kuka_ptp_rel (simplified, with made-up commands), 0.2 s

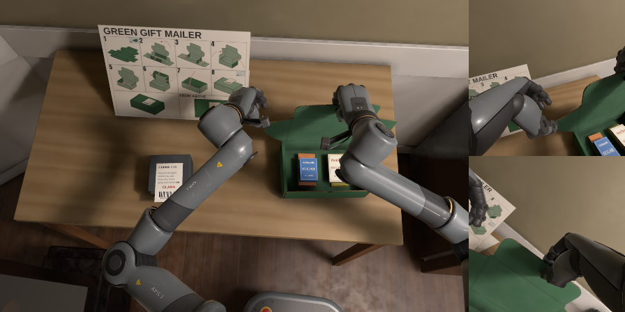R joints 56 26 -48 105 16 -85 59, 639 29 286, 30 5 -95, 94 13 31, 0, tips 17 38 123, 24 53 124, 6 53 124, -13 40 59. L joints 29 62 -19 117 58 -68 61, 614 219 255, 6 -43 -90, -99 -14 0, 34, tips 17 -22 124, 26 -72 125, 6 -72 124, -13 -40 66. Torso joints 662. Base. Camera 145 216 1213, 34 5 -94, 12 -99 -2

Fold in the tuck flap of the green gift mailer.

R: PTP_REL {A1 -4.41, A2 2.24, A3 -2.10, A4 6.20, A5 -7.99, A6 1.92, A7 3.35}
R: SET_ring({ring_x 0.0, ring_y 1.1, ring_z -1.8})
L: PTP_REL {A1 -0.02, A2 0.04, A3 0.02, A4 0.18, A5 -0.06, A6 -0.07, A7 0.13}
L: GRIP(34.2)
